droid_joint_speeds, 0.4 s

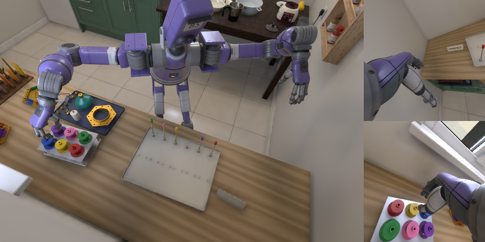R joints 124 101 -72 108 67 -82 48, 414 -560 222, 0 -1 -100, 73 -68 1, 27, tips 15 26 125, 24 68 125, 6 68 126, -10 40 66. L joints 131 89 -51 105 92 -99 16, 412 440 354, 0 0 -100, -100 0 0, 96, tips 15 12 123, 21 -106 124, 4 -106 125, -13 -107 122. Torso joints 316. Base. Camera 904 -128 944, -55 13 -83, 15 99 5

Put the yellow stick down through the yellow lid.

[-0.04, -0.11, 0.07, 0.24, 0.23, 0.16, -0.30, 0.72, 0.000, 0.000, 0.000, 0.000, 0.000, 0.000, 0.000, 0.000, 0.000, 0.000, 0.000, 0.000, 0.00, 0.00, 0.00, 0.00, 0.00, 0.00, 0.00, 0.00, 0.000, 0.000, 0.000, 0.000, 0.000, 0.000, 0.000, 0.000, 0.000, 0.000, 0.000, 0.000, 0.000, 0.000, 0.000, 0.000]
